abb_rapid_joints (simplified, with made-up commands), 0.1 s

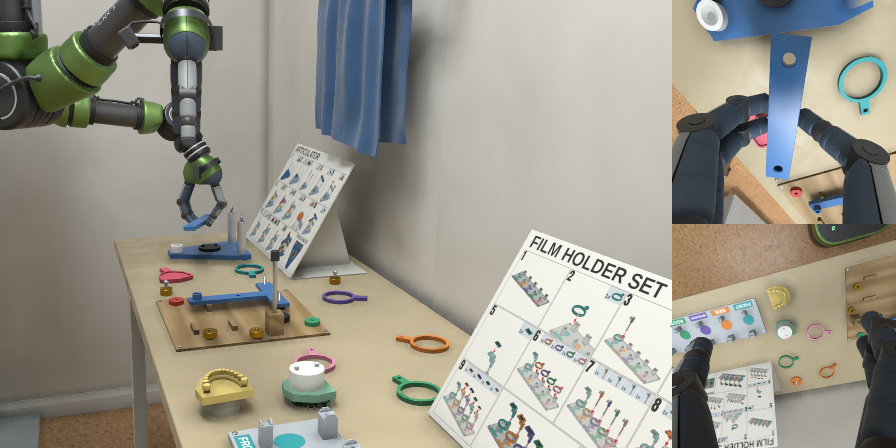R joints 38 -4 135 -35 -105 -138, 301 -471 392, 0 1 -100, 14 99 1, 126, tips 0 -75 146, 12 74 147, -12 74 147. L joints 7 -10 92 28 -55 131, 441 228 114, -3 2 -100, 85 -52 -4, 20, tips 0 19 144, 12 -19 146, -12 -19 146. Torso joints 831. Base. Camera 149 -1443 481, 34 91 -22, 94 -35 3
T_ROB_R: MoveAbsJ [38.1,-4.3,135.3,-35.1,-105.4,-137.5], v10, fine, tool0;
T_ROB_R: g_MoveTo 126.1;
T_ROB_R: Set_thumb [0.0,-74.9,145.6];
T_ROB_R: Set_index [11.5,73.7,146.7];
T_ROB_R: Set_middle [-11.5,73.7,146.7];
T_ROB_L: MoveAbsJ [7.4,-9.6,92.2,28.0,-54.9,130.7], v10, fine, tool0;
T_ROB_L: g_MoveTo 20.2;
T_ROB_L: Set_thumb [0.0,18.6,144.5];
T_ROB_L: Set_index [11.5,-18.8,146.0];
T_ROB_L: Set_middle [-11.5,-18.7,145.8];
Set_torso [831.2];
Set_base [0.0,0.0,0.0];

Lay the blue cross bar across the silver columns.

T_ROB_R: Set_thumb [0.0,-74.8,145.6];
T_ROB_R: Set_index [11.5,73.6,146.8];
T_ROB_R: Set_middle [-11.5,73.6,146.8];
T_ROB_L: MoveAbsJ [12.0,-4.3,90.8,21.7,-54.6,143.0], v400, fine, tool0;
T_ROB_L: g_MoveTo 5.4;
T_ROB_L: Set_thumb [0.0,0.5,137.6];
T_ROB_L: Set_index [11.5,-3.5,140.1];
T_ROB_L: Set_middle [-11.5,-3.3,140.1];
